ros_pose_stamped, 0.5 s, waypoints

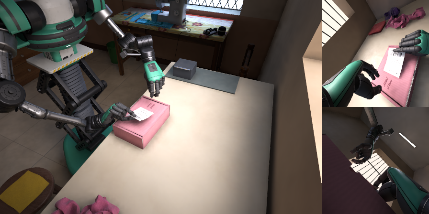R 531 -108 113, 98 19 -7, 0 35 94, 0, tips 15 40 123, 17 50 125, 6 45 62, -10 43 56, -22 42 51. L 531 37 146, 0 1 -100, -83 55 0, 22, tips 15 -28 125, 24 -65 126, 6 -65 125, -10 -40 66, -21 -39 60. Base. Camera 946 -558 697, -39 64 -66, 85 52 0
right_pose: {position: {x: 0.5309, y: -0.1078, z: 0.1132}, orientation: {x: 0.361, y: 0.636, z: 0.443, w: 0.520}}
right_gripper: {position: 0.0000}
right_thumb: {thumb_x: 0.0151, thumb_y: 0.0402, thumb_z: 0.1231}
right_index: {index_x: 0.0169, index_y: 0.0497, index_z: 0.1248}
right_middle: {middle_x: 0.0064, middle_y: 0.0453, middle_z: 0.0624}
right_ring: {ring_x: -0.0100, ring_y: 0.0432, ring_z: 0.0558}
right_little: {little_x: -0.0217, little_y: 0.0416, little_z: 0.0509}
left_pose: {position: {x: 0.5308, y: 0.0371, z: 0.1459}, orientation: {x: -0.474, y: 0.881, z: 0.003, w: 0.003}}
left_gripper: {position: 0.0218}
left_thumb: {thumb_x: 0.0150, thumb_y: -0.0283, thumb_z: 0.1245}
left_index: {index_x: 0.0240, index_y: -0.0650, index_z: 0.1256}
left_middle: {middle_x: 0.0059, middle_y: -0.0652, middle_z: 0.1252}
left_ring: {ring_x: -0.0100, ring_y: -0.0403, ring_z: 0.0663}
left_little: {little_x: -0.0210, little_y: -0.0392, little_z: 0.0597}
base: {forward: 0.0000, left: 0.0000, turn_left: 0.000}

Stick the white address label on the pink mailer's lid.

right_pose: {position: {x: 0.5309, y: -0.1078, z: 0.1135}, orientation: {x: 0.361, y: 0.635, z: 0.443, w: 0.520}}
right_gripper: {position: 0.0003}
right_thumb: {thumb_x: 0.0181, thumb_y: 0.0563, thumb_z: 0.1169}
right_index: {index_x: 0.0208, index_y: 0.0306, index_z: 0.1155}
right_middle: {middle_x: 0.0064, middle_y: 0.0453, middle_z: 0.0623}
right_ring: {ring_x: -0.0101, ring_y: 0.0435, ring_z: 0.0555}
right_little: {little_x: -0.0211, little_y: 0.0412, little_z: 0.0515}
left_pose: {position: {x: 0.5324, y: -0.0098, z: 0.1242}, orientation: {x: -0.474, y: 0.881, z: 0.003, w: 0.003}}
left_gripper: {position: 0.0219}
left_thumb: {thumb_x: 0.0151, thumb_y: -0.0284, thumb_z: 0.1245}
left_middle: {middle_x: 0.0057, middle_y: -0.0658, middle_z: 0.1256}
left_ring: {ring_x: -0.0101, ring_y: -0.0408, ring_z: 0.0660}
left_little: {little_x: -0.0206, little_y: -0.0392, little_z: 0.0597}
base: {forward: 0.0000, left: -0.0001, turn_left: 0.000}
